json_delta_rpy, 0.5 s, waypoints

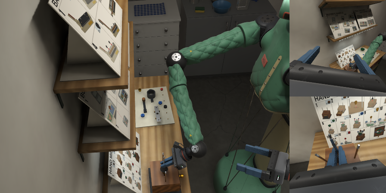R 752 305 182, 84 -3 -55, -4 -100 0, 7. L 528 609 684, 82 -55 -16, -57 -74 -35, 110. Base. Camera 863 1073 1495, -4 -70 -72, -99 10 -5

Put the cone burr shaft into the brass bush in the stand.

{"right": {"position": {"x": -0.5, "y": 1.6, "z": -3.7}, "rotation": {"roll": -0.1, "pitch": 0.0, "yaw": 0.0}, "grip": 0.00}, "left": {"position": {"x": -0.2, "y": 0.9, "z": -0.3}, "rotation": {"roll": -0.1, "pitch": 0.0, "yaw": 0.0}}, "base": {"forward": -0.1, "left": 0.2, "turn_left": 0.0}}
